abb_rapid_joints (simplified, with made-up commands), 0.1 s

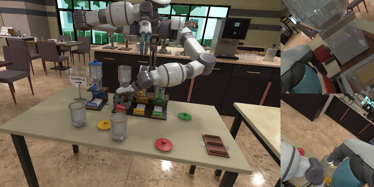R joints 116 36 -78 129 63 -98 85, 591 -3 1181, 2 0 -100, 100 5 2, 112, tips 21 -8 153, 30 124 155, 6 125 155. L joints 88 26 -87 88 96 -42 -41, 673 -128 824, 2 -15 -99, 0 99 -15, 42, tips 21 -16 153, 22 -100 155, 9 -56 78. Torso joints 483. Base. Camera 1546 116 1316, -91 -13 -41, -16 98 6
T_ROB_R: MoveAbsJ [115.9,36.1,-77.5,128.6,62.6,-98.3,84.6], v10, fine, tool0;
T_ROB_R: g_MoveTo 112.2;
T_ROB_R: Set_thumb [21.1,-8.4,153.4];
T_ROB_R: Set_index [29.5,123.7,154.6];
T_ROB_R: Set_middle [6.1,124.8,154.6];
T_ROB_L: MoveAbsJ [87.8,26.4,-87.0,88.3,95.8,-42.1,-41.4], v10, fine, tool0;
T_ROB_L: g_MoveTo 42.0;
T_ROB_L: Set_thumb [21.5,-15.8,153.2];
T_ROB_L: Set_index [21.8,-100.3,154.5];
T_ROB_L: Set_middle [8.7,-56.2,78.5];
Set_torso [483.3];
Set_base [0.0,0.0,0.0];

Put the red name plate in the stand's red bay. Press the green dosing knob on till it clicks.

T_ROB_R: g_MoveTo 112.5;
T_ROB_R: Set_thumb [21.1,-8.4,153.5];
T_ROB_R: Set_index [29.4,123.7,154.6];
T_ROB_R: Set_middle [6.1,124.6,154.6];
T_ROB_L: MoveAbsJ [87.8,26.5,-87.0,88.3,95.8,-42.1,-41.4], v10, fine, tool0;
T_ROB_L: g_MoveTo 26.9;
T_ROB_L: Set_thumb [22.7,-35.3,151.1];
T_ROB_L: Set_index [23.8,-81.6,152.6];
T_ROB_L: Set_middle [8.8,-56.2,78.4];
Set_base [0.0,0.1,0.0];
